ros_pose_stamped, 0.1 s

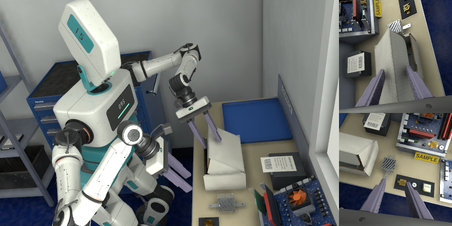R 478 -245 191, 47 17 -86, 35 -94 0, 47. L 493 7 139, 49 -31 -82, -87 -24 -43, 53. Base. Camera 782 -881 946, -37 74 -57, 93 33 -17
right_pose: {position: {x: 0.4779, y: -0.2455, z: 0.1912}, orientation: {x: -0.950, y: -0.169, z: -0.258, w: 0.046}}
right_gripper: {position: 0.0473}
left_pose: {position: {x: 0.4931, y: 0.0071, z: 0.1391}, orientation: {x: -0.728, y: 0.616, z: -0.300, w: 0.041}}
left_gripper: {position: 0.0527}
base: {forward: 0.0000, left: 0.0000, turn_left: 0.000}

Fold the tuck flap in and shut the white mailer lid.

right_pose: {position: {x: 0.4783, y: -0.2445, z: 0.1903}, orientation: {x: -0.951, y: -0.167, z: -0.255, w: 0.044}}
right_gripper: {position: 0.0597}
left_pose: {position: {x: 0.4868, y: 0.0053, z: 0.1219}, orientation: {x: -0.721, y: 0.616, z: -0.312, w: 0.058}}
left_gripper: {position: 0.0579}
base: {forward: 0.0001, left: -0.0001, turn_left: 0.000}
